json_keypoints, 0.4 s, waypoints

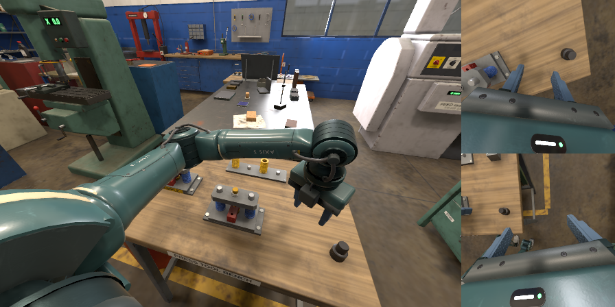R 418 -280 243, 40 16 -90, 38 -92 0, 110. L 430 11 136, 16 -5 -99, -36 -93 -1, 56. Base. Camera 105 44 490, 71 41 -57, 50 -86 0
{"right": {"points": [369.7, -299.2, 351.1, 392.7, -219.5, 242.7, 442.3, -339.6, 242.8]}, "left": {"points": [411.2, 17.5, 254.1, 417.0, -24.0, 135.5, 443.9, 46.8, 136.2]}, "base": [0.0, 0.0, 0.000]}

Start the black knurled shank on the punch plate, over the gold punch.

{"right": {"points": [369.6, -299.6, 351.0, 392.5, -219.8, 242.7, 442.2, -339.9, 242.7]}, "left": {"points": [439.0, -84.7, 205.5, 427.3, -120.6, 85.5, 452.4, -49.2, 85.5]}, "base": [-0.1, 0.0, 0.000]}
